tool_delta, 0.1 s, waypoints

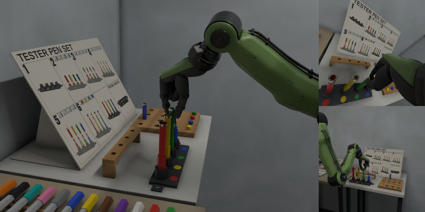R 39 227 656, -2 100 2, -71 -3 70, 6, tips 16 32 125, 15 61 126, 7 44 75, -10 41 66. Camera 1208, 1 31 95, 100 -3 0

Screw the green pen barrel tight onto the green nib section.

R500500500500500500502t492499500i506500500m500500500r500500500
